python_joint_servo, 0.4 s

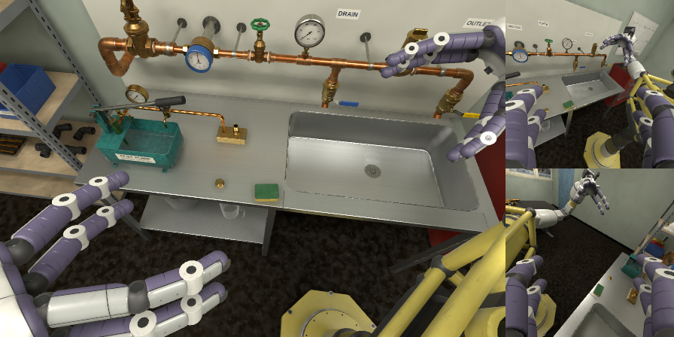R joints 121 80 -71 127 144 -61 60, 416 -249 561, 24 87 -43, 96 -14 25, 202, tips 29 -117 235, 29 116 235, -29 116 235, -29 -116 235. L joints 76 56 -18 104 -47 90 -93, 521 324 589, 7 -91 -41, -95 -18 24, 202, tips 29 117 235, 29 -117 234, -29 -117 234, -29 117 234. Torso joints 588. Camera 339 297 965, 40 -34 -85, -64 -77 1
right.servo_j([2.112, 1.404, -1.244, 2.212, 2.517, -1.065, 1.039])
right.gripper.move(0.202)
right.move_thumb(0.029, -0.117, 0.235)
right.move_index(0.029, 0.116, 0.235)
right.move_middle(-0.029, 0.116, 0.235)
right.move_ring(-0.029, -0.116, 0.235)
left.servo_j([1.320, 0.979, -0.309, 1.811, -0.825, 1.572, -1.618])
left.gripper.move(0.202)
left.move_thumb(0.029, 0.117, 0.235)
left.move_index(0.029, -0.117, 0.234)
left.move_middle(-0.029, -0.117, 0.234)
left.move_ring(-0.029, 0.117, 0.234)
torso.move(0.588)

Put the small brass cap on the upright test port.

right.servo_j([2.168, 1.215, -1.254, 2.115, 2.433, -1.128, 1.182])
right.gripper.move(0.181)
right.move_thumb(0.029, -0.103, 0.235)
right.move_index(0.029, 0.102, 0.235)
right.move_middle(-0.029, 0.102, 0.235)
right.move_ring(-0.029, -0.102, 0.235)
left.servo_j([1.321, 0.979, -0.309, 1.810, -0.825, 1.573, -1.617])
